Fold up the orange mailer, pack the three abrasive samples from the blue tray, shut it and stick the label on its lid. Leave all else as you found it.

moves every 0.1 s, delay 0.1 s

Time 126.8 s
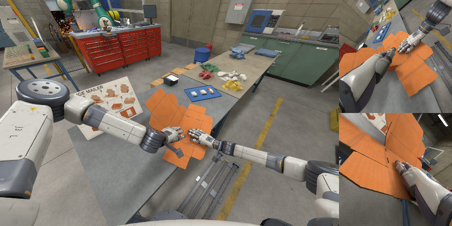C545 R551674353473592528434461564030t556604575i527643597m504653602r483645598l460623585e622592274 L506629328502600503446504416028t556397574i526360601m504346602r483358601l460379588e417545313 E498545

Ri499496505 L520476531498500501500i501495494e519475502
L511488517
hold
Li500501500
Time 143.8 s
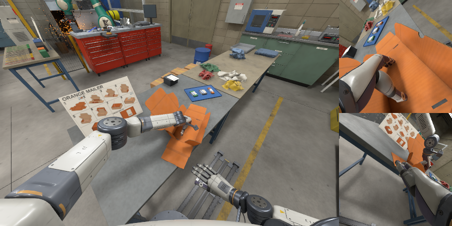C545 R547660285480595522435470570027t556604575i527644596m504649608r482644598l460623585e636581223 L531658373501600503445503416096t516511622i521394624m504394625r488393622l472397603e450582311 E498545

R501501501
Rm500499500
Rm500503496
hold
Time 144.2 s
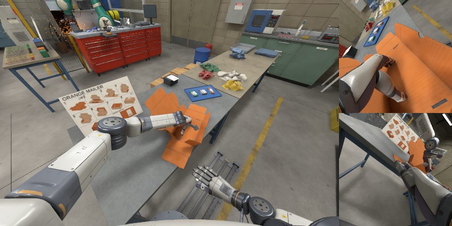C545 R548662284476594524432466565028t556604575i527644596m504650607r482644598l460623585e635581220 L531657373501600503445503416096t516510622i521394624m504394626r488393622l472397603e450582311 E498545

Lm501502500
hold
hold
hold
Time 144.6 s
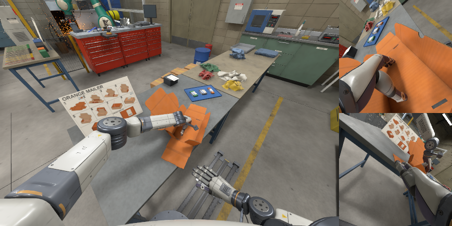C545 R548662284476594524433466565028t556604575i527644596m504650606r482644598l460623585e635581220 L531658373501600503445503416096t516511622i521394624m504394625r488393622l472397603e450582311 E498545

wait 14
Lm502502501
hold
hold
hold
hold
hold
hold
hold
hold
hold
Lm501502502
hold
hold
hold
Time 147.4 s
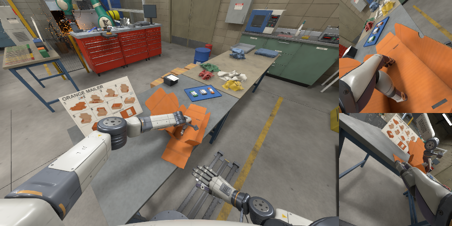C545 R548662284476594524433466565028t556604575i527644596m504650606r482644598l460623585e635581220 L531657373501600503445503416096t516510622i521394624m504394626r488393622l472397603e450582311 E498545

hold
Lm502501500
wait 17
Lm501501500
hold
hold
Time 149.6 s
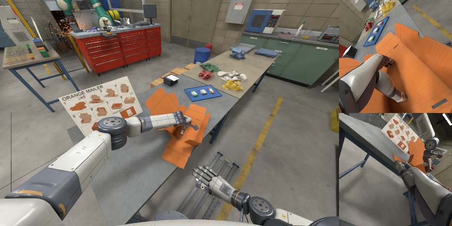C545 R548662284476594524433466565028t556604575i527644596m504650606r482644598l460623585e635581220 L531658373501600503445503416096t516510622i521394624m504394625r488393622l472397603e450582311 E498545

hold
hold
hold
hold
Lm501501501
hold
hold
hold
Lm502502501
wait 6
Lm501502502
hold
hold
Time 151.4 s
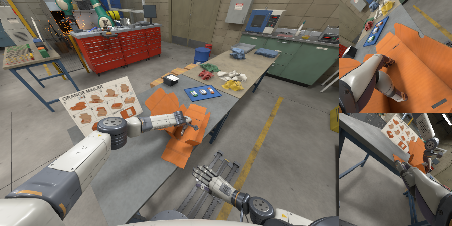C545 R548662284476594524433466565028t556604575i527644596m504650606r482644598l460623585e635581220 L531658373501600503445503416096t516510622i521394624m504394625r488393622l472397603e450582311 E498545

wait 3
Lm502501500
Re497503492
Re494506487
Re494506486
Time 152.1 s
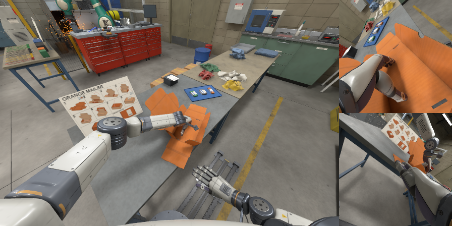C545 R548662284476594524433466565028t556604575i527644596m504650606r482644598l460623585e635582219 L531658373501600503445503416096t516511622i521394624m504394626r488393622l472397603e450582311 E498545

Re495505489
Re495504490
hold
Re496503492
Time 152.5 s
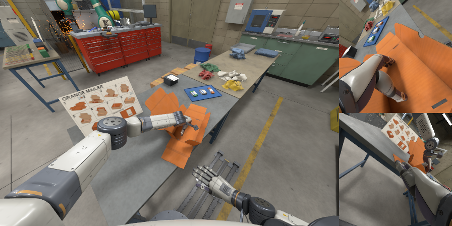C545 R548662284476594524433466565028t556604575i527644596m504650606r482644598l460623585e633584214 L531657373501600503445503416096t516510622i521394624m504394625r488393622l472397603e450582311 E498545

hold
Re494505491
hold
Re494505491
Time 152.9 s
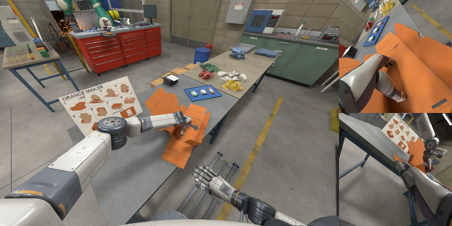C545 R548662284476594524433466565028t556604575i527644596m504650606r482644598l460623585e631585212 L531658373501600503445503416096t516510622i521394624m504394625r488393622l472397603e450582311 E498545

hold
Re494505490
hold
R500504501e492507491
